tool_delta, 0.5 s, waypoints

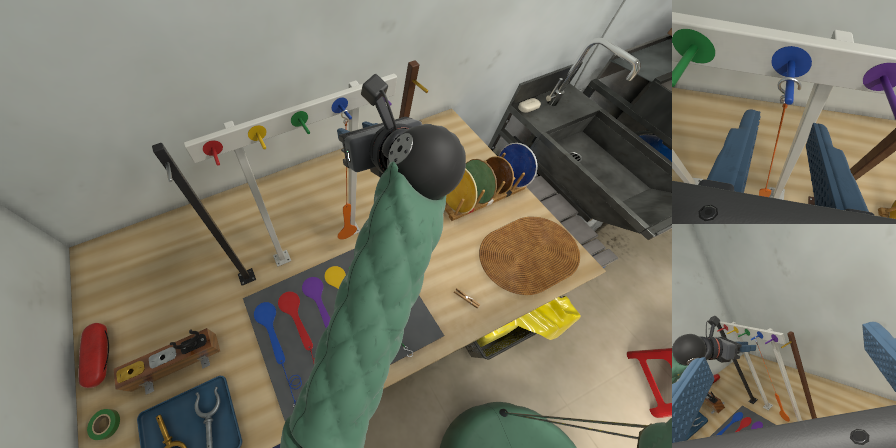R 583 140 387, -91 7 40, 40 3 92, 110. L 20 410 424, -36 51 78, 92 6 38, 36. Camera 902, -3 86 51, 100 3 0

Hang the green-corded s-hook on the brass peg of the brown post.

R500500499500500500500 L454505444496485539500
